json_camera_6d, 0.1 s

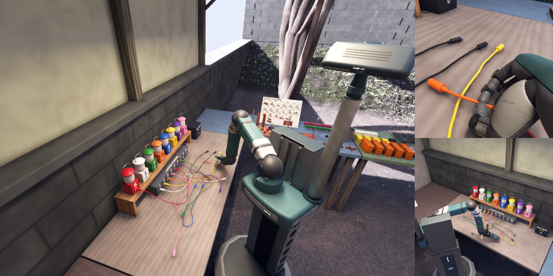R 71 215 1580, -54 62 56, 30 -48 82, 0, tips 19 36 105, 20 48 107, 6 44 66. Base. Camera 1752, 2 -86 -51
{"arm": {"position": [0.071, 0.215, 1.580], "rotation": [-0.784, -0.616, -0.076, 0.300, -0.483, 0.822], "gripper": 0.000, "thumb": [0.019, 0.036, 0.105], "index": [0.020, 0.048, 0.107], "middle": [0.006, 0.044, 0.066]}, "base": [0.000, 0.000, 0.000]}

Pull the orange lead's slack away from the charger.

{"arm": {"position": [0.083, 0.193, 1.563], "rotation": [-0.780, -0.623, -0.064, 0.316, -0.480, 0.818], "gripper": 0.000, "thumb": [0.018, 0.038, 0.105], "index": [0.020, 0.044, 0.105], "middle": [0.006, 0.045, 0.064]}, "base": [0.000, 0.000, 0.000]}
